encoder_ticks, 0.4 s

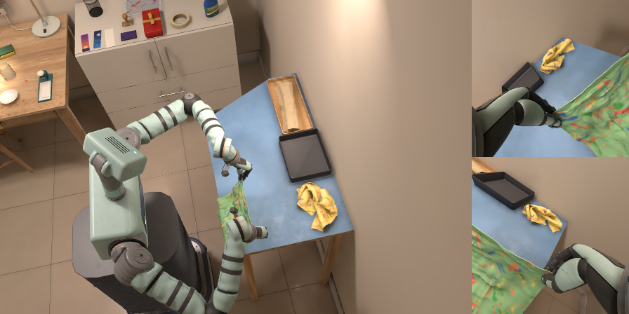R joints 56 50 -28 118 105 -125 113, 477 -158 135, -25 23 -94, 96 -8 -27, 2, tips 13 36 102, 18 49 104, 3 53 104. L joints 80 50 -56 113 104 -112 116, 477 85 135, -26 -9 -96, -96 -2 27, 0, tips 14 -35 106, 19 -45 106, 3 -39 106. Torso joints 223. Base. Camera 431 -734 1616, 2 53 -85, 98 -19 -9
2683,2621,1731,3392,3241,624,3335,2,13,36,102,18,49,104,3,53,104,2953,2616,1408,3336,3229,769,3367,0,14,-35,106,19,-45,106,3,-39,106,223,0,0,2048

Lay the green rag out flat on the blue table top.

2667,2561,1733,3295,3155,656,3244,0,13,39,101,18,46,103,3,53,104,2908,2568,1424,3239,3162,799,3274,0,14,-50,101,17,-34,102,4,-34,103,222,0,0,2048
